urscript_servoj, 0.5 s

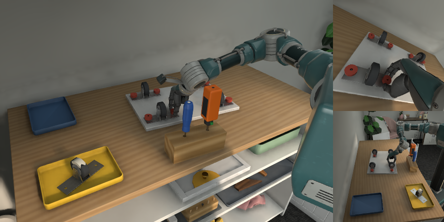R joints 89 52 -102 113 47 -87 115, 549 -211 36, 7 8 -99, 69 -73 -1, 21, tips 15 30 124, 24 66 125, 6 66 125, -10 40 61, -21 40 55. Torso joints 607. Base. Camera 128 501 557, 46 -71 -54, -83 -55 3
servoj([1.5500, 0.9141, -1.7859, 1.9736, 0.8264, -1.5115, 2.0093])
rq_move(199)
set_thumb([0.015, 0.030, 0.124])
set_index([0.024, 0.066, 0.125])
set_middle([0.006, 0.066, 0.125])
set_ring([-0.010, 0.040, 0.061])
set_little([-0.021, 0.040, 0.055])
set_torso([0.607])
set_base([0.000, 0.000, 0.0000])

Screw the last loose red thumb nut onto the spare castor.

servoj([1.5206, 0.7579, -1.7426, 1.8222, 0.9713, -1.7959, 2.3921])
rq_move(194)
set_thumb([0.015, 0.029, 0.124])
set_index([0.024, 0.068, 0.125])
set_middle([0.005, 0.068, 0.124])
set_ring([-0.010, 0.040, 0.060])
set_little([-0.021, 0.040, 0.054])
set_torso([0.610])
set_base([0.000, 0.000, -0.0001])
